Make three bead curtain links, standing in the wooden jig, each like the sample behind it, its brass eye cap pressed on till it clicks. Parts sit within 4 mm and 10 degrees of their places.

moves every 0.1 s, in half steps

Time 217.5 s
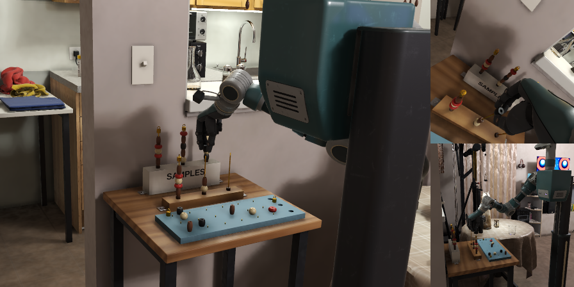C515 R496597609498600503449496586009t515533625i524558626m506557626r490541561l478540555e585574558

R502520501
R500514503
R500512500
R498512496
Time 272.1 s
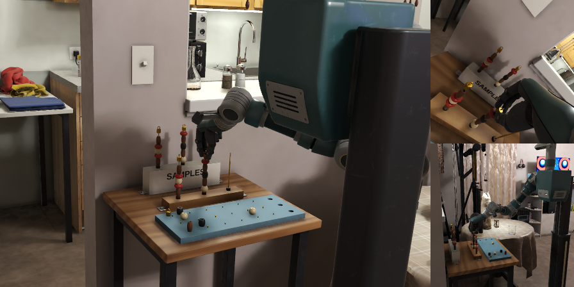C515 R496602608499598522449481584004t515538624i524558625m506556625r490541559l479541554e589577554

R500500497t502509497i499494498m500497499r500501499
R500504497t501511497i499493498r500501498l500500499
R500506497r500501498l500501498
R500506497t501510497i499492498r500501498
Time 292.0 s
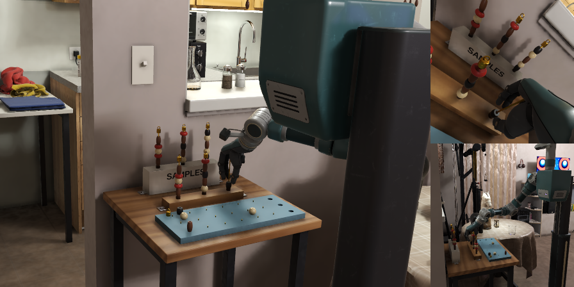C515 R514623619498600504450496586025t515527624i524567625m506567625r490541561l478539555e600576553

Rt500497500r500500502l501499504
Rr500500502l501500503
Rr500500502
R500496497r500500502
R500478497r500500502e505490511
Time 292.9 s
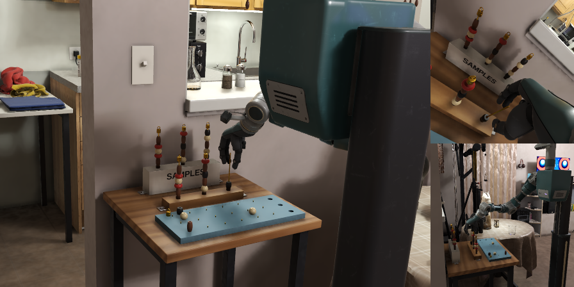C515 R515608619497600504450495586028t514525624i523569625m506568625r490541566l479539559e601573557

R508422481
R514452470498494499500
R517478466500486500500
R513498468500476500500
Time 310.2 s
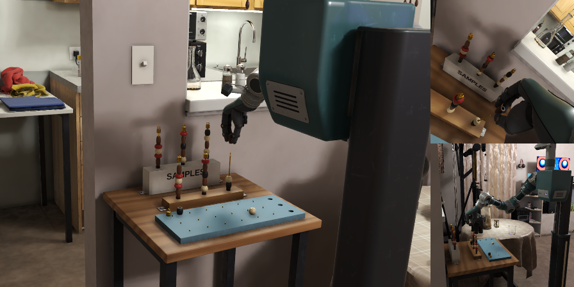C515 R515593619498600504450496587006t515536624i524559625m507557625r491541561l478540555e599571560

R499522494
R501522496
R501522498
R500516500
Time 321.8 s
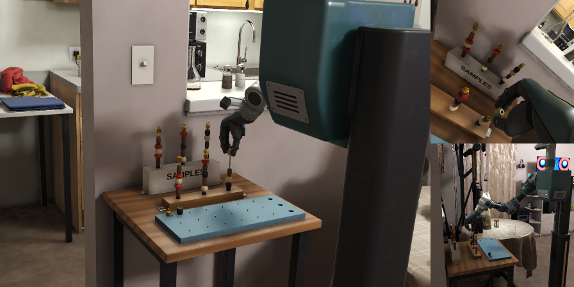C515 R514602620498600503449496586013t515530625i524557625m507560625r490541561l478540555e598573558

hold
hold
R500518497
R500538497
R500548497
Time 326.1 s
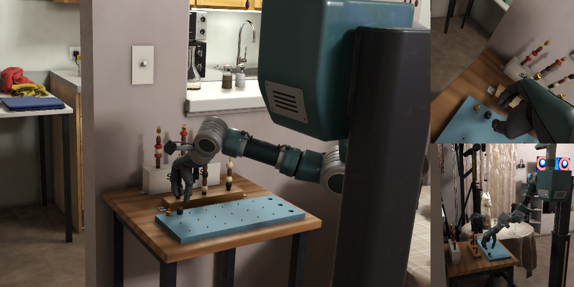C515 R481622576498600504450496587029t515524625i523568626m507569626r491540566l479539559e576587537

R495504494500500500500
R500500497
hold
R500502497t501503500i500499500m500499500
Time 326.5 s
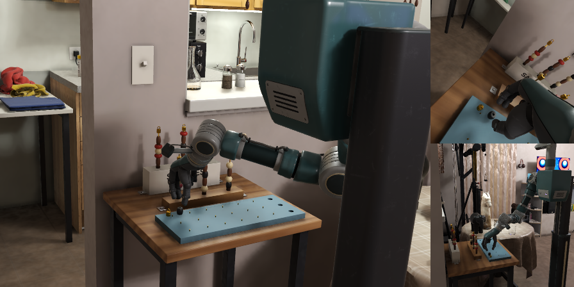C515 R480622576498600504450496587028t515525625i523568626m507569626r491540566l479539559e575587536

R500512497i500498500m500498500
R501524498
R501530498
R501530498
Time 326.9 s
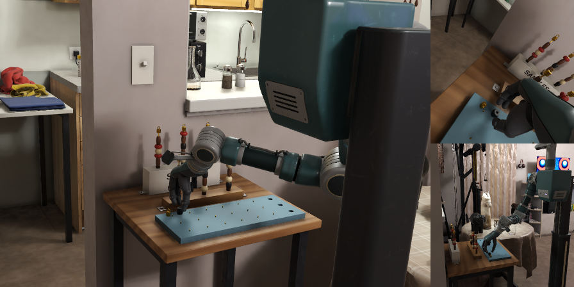C515 R480628576498600504450496587024t515527625i523566626m507567625r491540566l479539559e576588536

R500524497
R500518497
R500510497
hold
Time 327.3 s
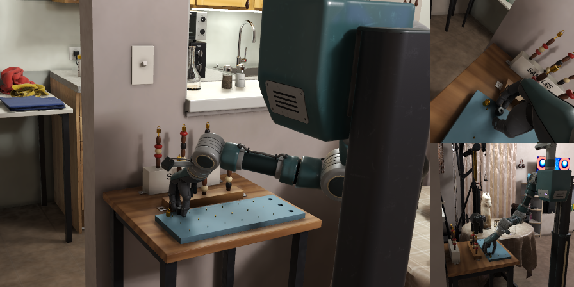C515 R480631576498600504450496587024t515528625i523566626m507567625r491540566l479539559e576588535

hold
Rt500506500i500494500m500494500
hold
Rt500507499i500494499m500494499
Rt500507499i500494499m500494499
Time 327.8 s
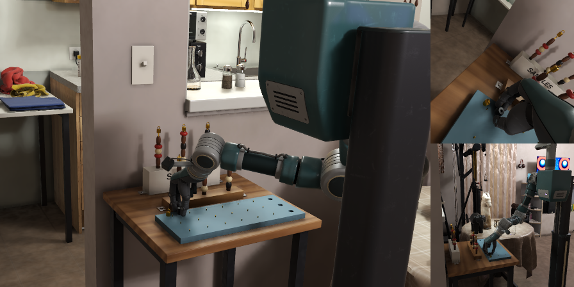C515 R480631576498600503450496587013t515532625i523560626m507561625r491540566l479539559e576588535

Rt500507499i500495500m500495500
Rt500503499i500499500m499500500
Rt500507498i499499499m499499499r499500498l500500499
Rr500500497l500500497
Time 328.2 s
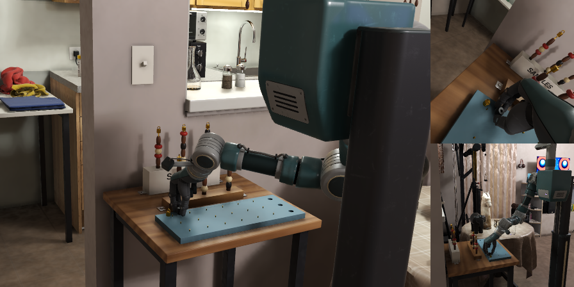C515 R480631576498600504450496587010t515534625i524559626m506559625r490540566l479539559e576588535

R500494497t501508498i499496499m500496499r500500497
R500482497r500500497l501500498
R503464502i500495499r500500497l501501498
R509448509
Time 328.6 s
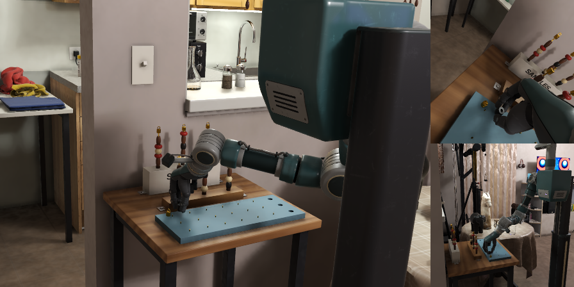C515 R481627576498600504450496587009t515534625i524559626m506559626r490540562l479540556e576588535

R523438523
R543434543r500501499l500500499e531484539
R557434558e544480546
R563436564e546478545
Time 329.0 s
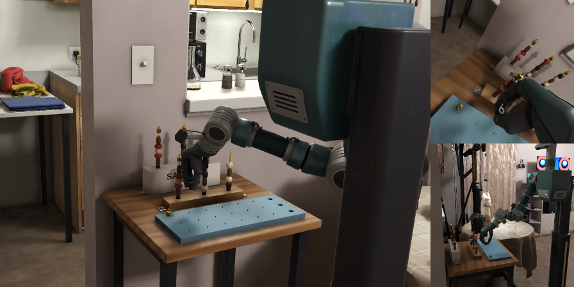C515 R489614585498600504450496587009t515534625i524559626m506559626r491541560l479540554e582585542

R564438565r499501499
R564438565
R565438563
R564438565502498501500
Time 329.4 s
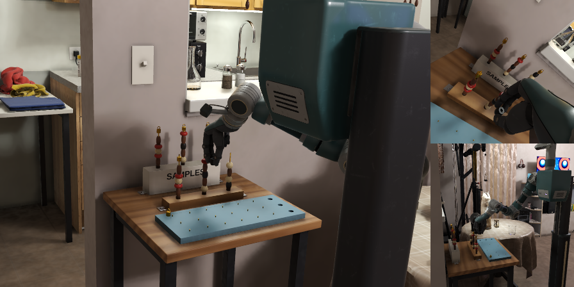C515 R503601600498600504450496587009t515534625i524559626m506559626r490541559l479540554e592580551

R557446565
R546460567
R532478562
R516492550
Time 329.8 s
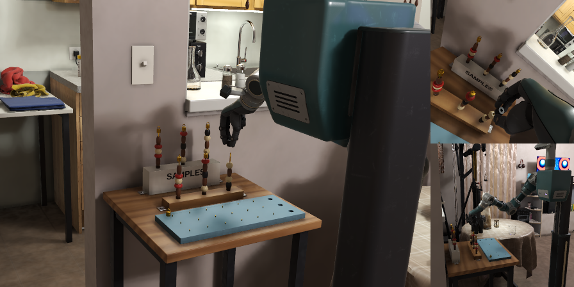C515 R514592614497600504449495586009t515534625i524559626m506559626r490541559l479540554e598574557

R507500532
R501500513
hold
hold
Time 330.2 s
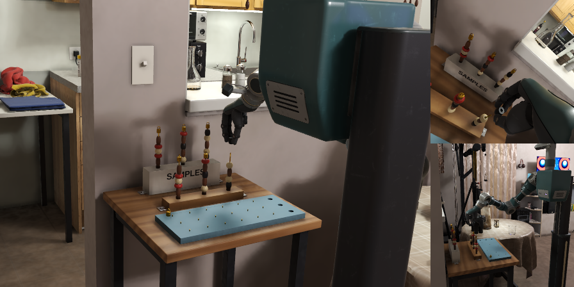C515 R515593619497600504450495586009t515534625i524559626m506559626r490541559l479540554e598572559

hold
hold
R498512496
R498522496
R500526497
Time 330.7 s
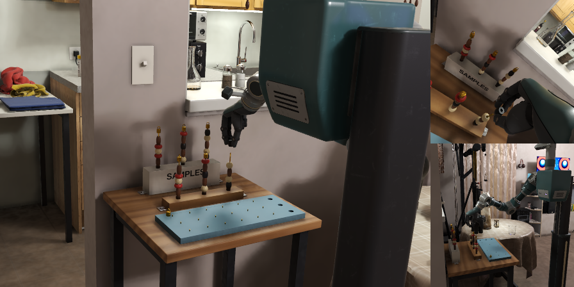C515 R514595619497600504450495586009t515534625i524559626m506559626r490541559l479540554e598573558

R500524497
R500522500
R500516500
R500512500
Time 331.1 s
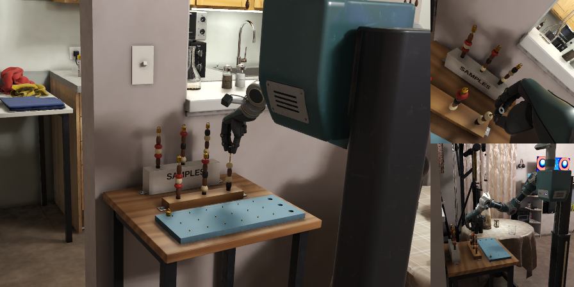C515 R514600619497600504450495586009t515534625i524559626m506559626r490541559l479540554e598574556

R500510497
R500506497
hold
hold
hold
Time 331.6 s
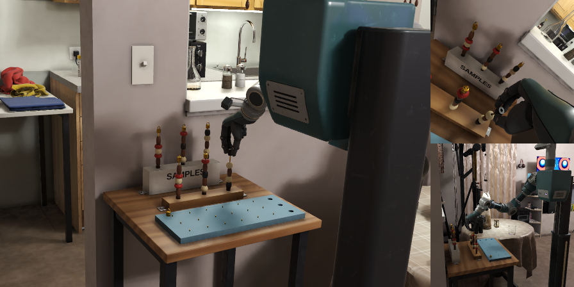C515 R515602619497600504450495586009t515534625i524559626m506559626r490541559l479540554e598575556

R500510497
R500522497
R500526497
R500522497
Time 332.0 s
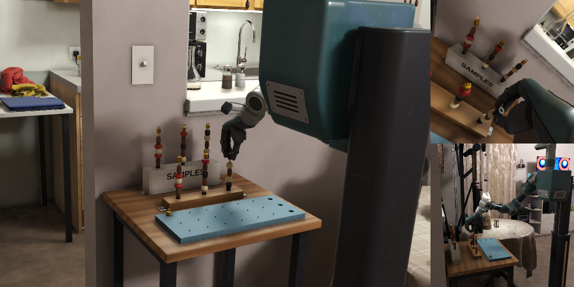C515 R515605620497600504450495586009t515534625i524559626m506559626r490541559l479540554e598576555

R500512497
R498502496
hold
hold
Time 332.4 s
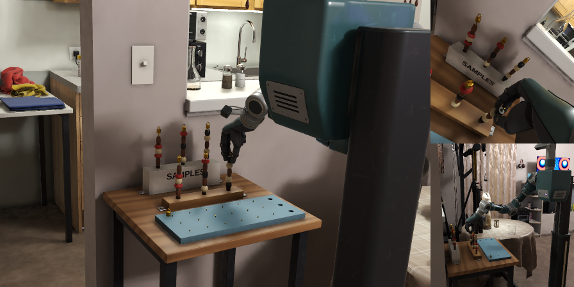C515 R514607619497600504450495586009t515534625i524559626m506559626r490541559l479540554e598576554

Rt501505499m500498499
Rt500502500i500499500m500499500
Rt500499500i500501500m500501500
Ri500502500m500502500
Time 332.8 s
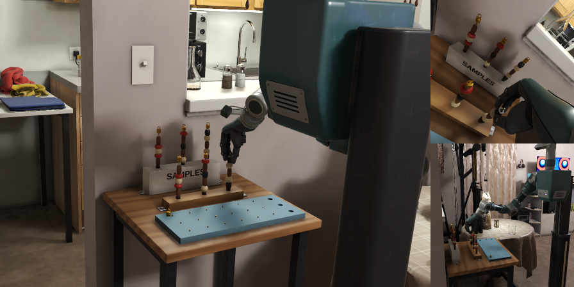C515 R514607619497600504450495586011t515533625i524560626m506559626r490541559l479540554e598576554

Rt500498500i500502500m500502500
Rt500498500i500503500m500503500
Rt500495500i500506500m500505500r500500501l500500501
Rt500495500m500505500r500500502l500500502
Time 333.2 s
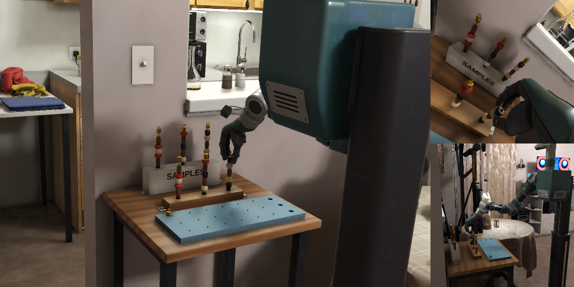C515 R514607619497600504450495586020t515529625i524565626m506564626r490541560l478540555e598576554

Ri499503500
Rr500500502l500500502
R500500497t500500499r500500502
Rr500500502l500500502
Rr500500502
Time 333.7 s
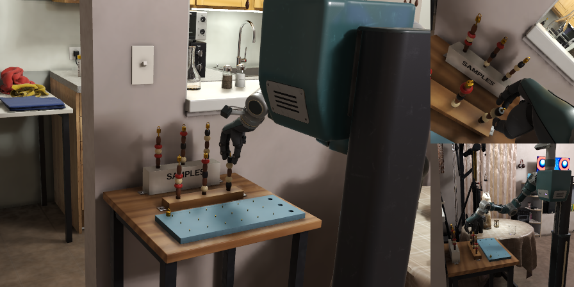C515 R514607619497600504450495586024t515527624i523566626m506566626r490541563l478540558e598576554

Rr500500502
R500498497l501500501
Rr500499501
R500494497r500499501l500499501
R500480497l500499501e502490511
R501462496
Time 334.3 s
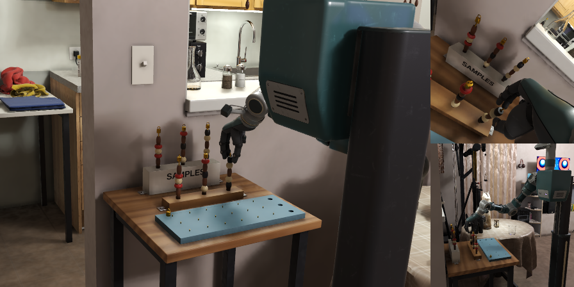C515 R514606619497600504450495586024t515527624i523566626m506566626r490540566l478539559e599575555

R507454483
R514456470
R517472463500506497500
R515494459500512497500
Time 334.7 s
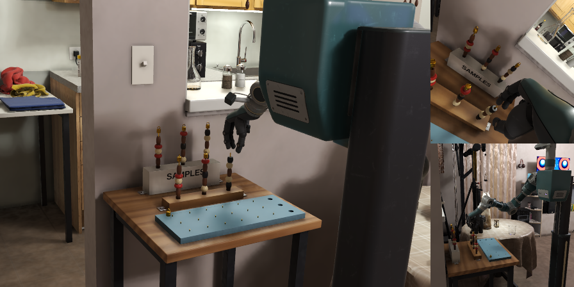C515 R517597615498600504451495587024t515527624i523566626m506566626r490540566l478539560e602574555

R492512455500514500500
R469524451500512500500
R446530445500510500500
R432536440498510499500
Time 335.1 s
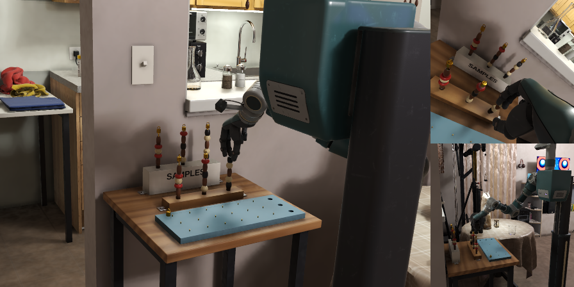C515 R512601605498600504459495591024t515527624i523566626m506566626r490540566l478539560e597580550

R427536436498510499500
R425536437500508500500
R426536438500508500500e439516472
R427534436500508500500e443506487
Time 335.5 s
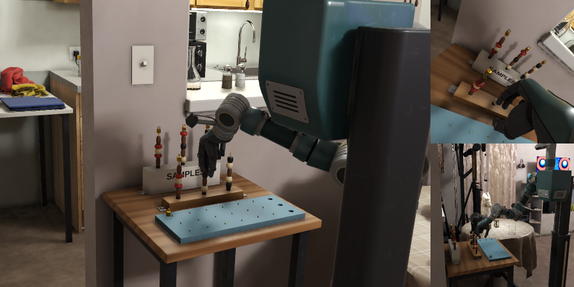C515 R496609591499600504466496594024t515527624i523566626m506566626r490540566l478539560e583584543

R426534438500508500500e445500495
R426536438500508500500e440502484
R428536439500508500500e435504471
R434534441500508500500e437504465
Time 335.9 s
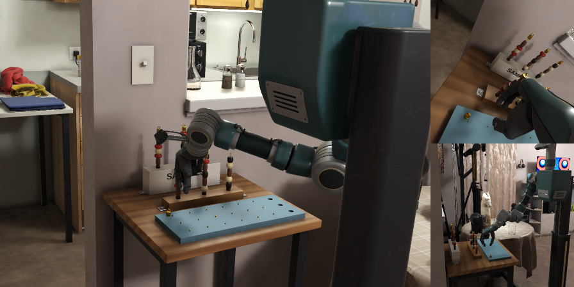C515 R480617578499600504472496596024t515527624i523566626m506566626r490540566l478539560e570585539

R451532455500506500500e454502472
R471526472
R486516488502502501500
hold
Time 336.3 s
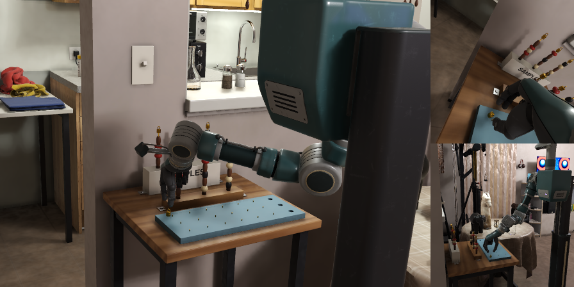C515 R473622572499600504475496597024t515527624i523566626m506566626r490540566l478539560e563585535

hold
hold
R500498497
R500500497t500502500i500497499m500497499
R500512497m500498499
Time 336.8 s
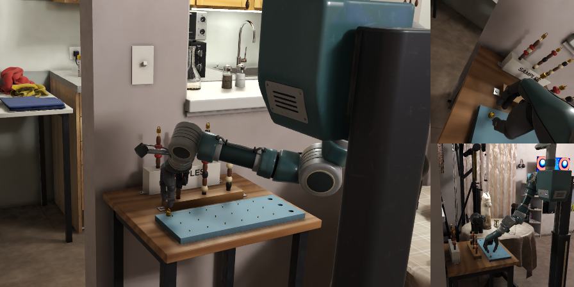C515 R473623572499600504475495597021t515528624i523565625m506565625r490540566l478539560e563586534

R501524498t501505499i500496499m500497499r500500498l501500498
R501528498t500499500i500501500m500501500r500500501l501500500
R501528498t500503500i500499500m500499500r500500499l501500500
R500524497t500499501i500500501r500500501l500500501
